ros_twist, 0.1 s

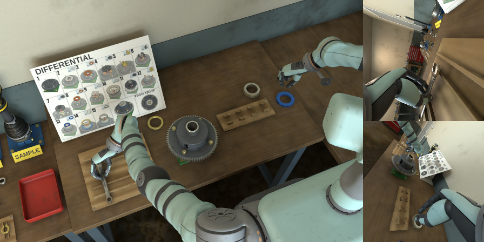R 473 -230 203, 0 0 -100, 58 82 0, 0, tips 12 30 105, 13 48 106, 5 37 63. L 472 458 30, -47 20 -86, -1 -98 -22, 8, tips 14 -30 104, 18 -52 106, 4 -49 104. Base. Camera -87 366 1180, 49 -18 -85, -37 -93 -1

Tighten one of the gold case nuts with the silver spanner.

right_twist: {linear: {x: 0.000, y: 0.000, z: 0.000}, angular: {x: 0.00, y: 0.00, z: 0.00}}
right_gripper: {position: 0.000}
right_thumb: {thumb_x: 0.000, thumb_y: 0.000, thumb_z: 0.000}
right_index: {index_x: 0.000, index_y: 0.000, index_z: 0.000}
right_middle: {middle_x: 0.000, middle_y: 0.000, middle_z: 0.000}
left_twist: {linear: {x: -0.001, y: 0.000, z: -0.013}, angular: {x: 0.00, y: 0.00, z: 0.00}}
left_gripper: {position: 0.000}
left_thumb: {thumb_x: 0.000, thumb_y: 0.000, thumb_z: 0.000}
left_index: {index_x: 0.000, index_y: 0.000, index_z: 0.000}
left_middle: {middle_x: 0.000, middle_y: 0.000, middle_z: 0.000}
cmd_vel: {linear: {x: 0.000, y: 0.000}, angular: {z: 0.00}}
